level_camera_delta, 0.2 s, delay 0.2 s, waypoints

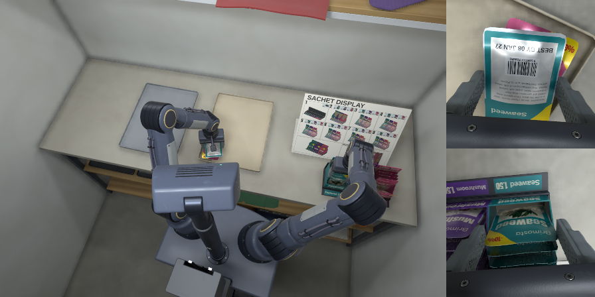R 428 1190 458, -1 100 -4, -98 0 22, 79. L -112 1275 658, 0 100 0, -100 0 -7, 79. Base. Camera 1305, -5 89 45, 100 5 0

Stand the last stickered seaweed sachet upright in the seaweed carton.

R500499500500500499503 L500480500500501500495 B500500500
